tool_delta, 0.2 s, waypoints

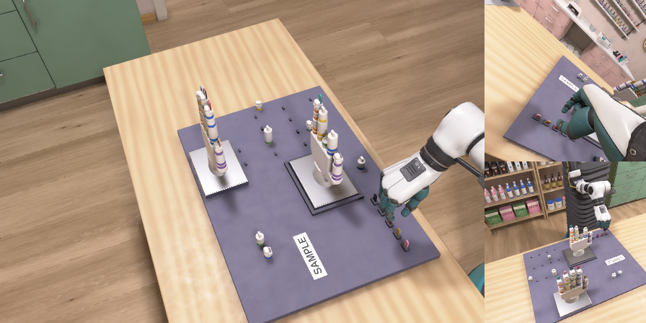R 239 845 556, -3 100 0, -95 -2 -32, 6, tips 15 32 124, 15 62 126, 6 43 74, -10 40 66, -22 39 59. Base. Camera 1783, -7 76 65, 100 9 0

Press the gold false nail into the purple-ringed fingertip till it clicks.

R504497528500500499499t500500500i500500500m500500500r500500500l500500500 B500500500
